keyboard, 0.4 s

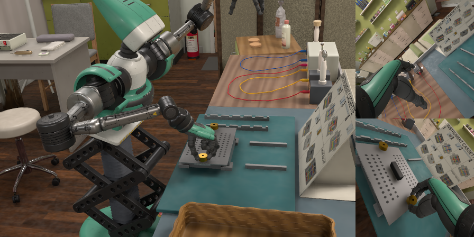R 25 692 1172, -1 100 -1, 95 1 32, 21, tips 15 27 124, 24 65 125, 6 63 125, -10 41 57, -22 41 51. L 238 356 1681, 0 100 0, -93 0 38, 96, tips 15 12 123, 21 -106 124, 4 -106 125, -13 -107 122, -28 -104 102. Base. Camera 765, -3 43 90, 100 8 0

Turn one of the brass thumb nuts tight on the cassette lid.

R> a1 w1 e44 x15 little -1 2 -1
